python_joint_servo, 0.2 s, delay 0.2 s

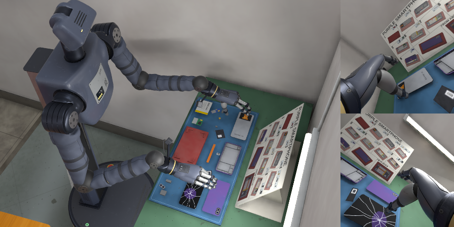R joints 5 12 -15 113 -6 -54 24, 569 -165 124, 44 6 -90, 90 -1 44, 96, tips 15 -12 123, 21 106 124, 4 106 125, -13 107 122, -28 104 102. L joints 14 11 -5 95 10 -43 -1, 651 230 108, 47 0 -88, -88 12 -47, 96, tips 15 9 124, 24 -100 126, 6 -103 125, -10 -40 66, -21 -39 60. Torso joints 824. Camera 719 -955 1548, -20 60 -78, 96 26 -5
right.servo_j([0.082, 0.202, -0.269, 1.978, -0.113, -0.942, 0.421])
right.gripper.move(0.096)
right.move_thumb(0.015, -0.012, 0.123)
right.move_index(0.021, 0.106, 0.124)
right.move_middle(0.004, 0.106, 0.125)
right.move_ring(-0.013, 0.107, 0.122)
right.move_little(-0.028, 0.104, 0.102)
left.servo_j([0.252, 0.194, -0.094, 1.650, 0.178, -0.749, -0.021])
left.gripper.move(0.096)
left.move_thumb(0.015, 0.009, 0.124)
left.move_index(0.024, -0.100, 0.126)
left.move_middle(0.006, -0.103, 0.125)
left.move_ring(-0.010, -0.040, 0.066)
left.move_little(-0.021, -0.039, 0.060)
torso.move(0.824)

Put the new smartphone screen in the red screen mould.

right.servo_j([0.080, 0.203, -0.269, 1.978, -0.113, -0.941, 0.421])
left.servo_j([0.414, 0.219, -0.160, 1.450, 0.227, -0.903, 0.006])
left.gripper.move(0.059)
left.move_thumb(0.015, -0.021, 0.124)
left.move_index(0.023, -0.083, 0.126)
left.move_middle(0.006, -0.084, 0.124)
left.move_ring(-0.010, -0.040, 0.064)
left.move_little(-0.021, -0.039, 0.058)
